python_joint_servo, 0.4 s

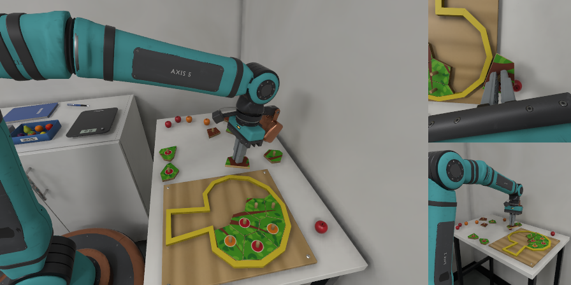R joints 19 7 102 -1 82 -6, 637 -200 66, -19 5 -98, 23 97 1, 6. Base. Camera 299 -536 483, 48 64 -60, 78 -62 -4
arm.servo_j([0.329, 0.122, 1.781, -0.013, 1.432, -0.097])
arm.gripper.move(0.006)
base.move(0.000, 0.000, 0.000)

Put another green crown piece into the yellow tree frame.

arm.servo_j([0.524, 0.016, 1.905, 0.096, 1.397, 0.456])
arm.gripper.move(0.000)
